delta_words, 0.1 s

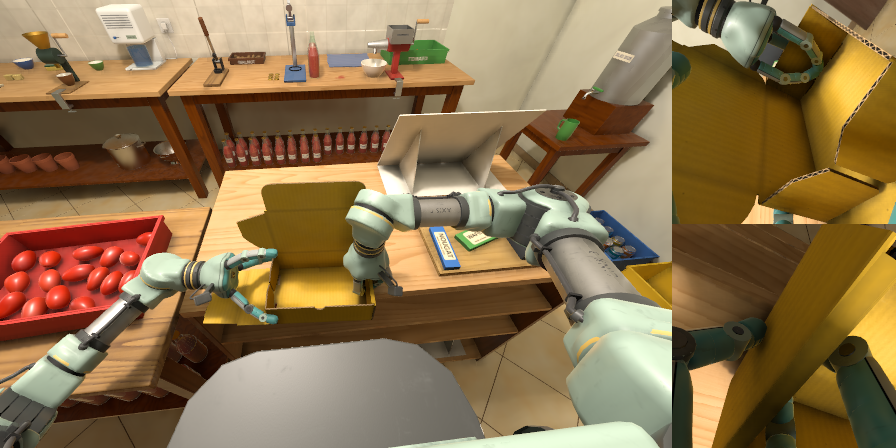R 63 540 303, 0 100 0, -100 0 -3, 5, tips 0 -21 143, 5 -2 145, -4 -2 144. L -129 473 290, 100 3 3, 1 50 -87, 142, tips 0 90 142, 65 -37 147, -83 -49 138. Base. Camera 1415, 0 73 68, 100 0 0

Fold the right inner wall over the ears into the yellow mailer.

R right 13 away 3 ccw 1 open 27t500522488i464484465m536484465 L right 12 away 1 ccw 1t500501499i500500500m499499500 B500500500
